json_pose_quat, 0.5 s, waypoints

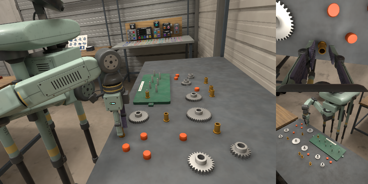R 460 -176 39, 0 0 -100, 13 -99 0, 32. Base. Camera 639 -640 387, -19 89 -41, 98 16 -11
{"arm": {"position": [0.460, -0.176, 0.039], "rotation": [0.000, -0.998, -0.067, 0.001], "gripper": 0.032}, "base": [0.000, 0.000, 0.000]}

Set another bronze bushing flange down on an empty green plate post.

{"arm": {"position": [0.460, -0.177, 0.036], "rotation": [0.000, -0.998, -0.063, -0.001], "gripper": 0.008}}
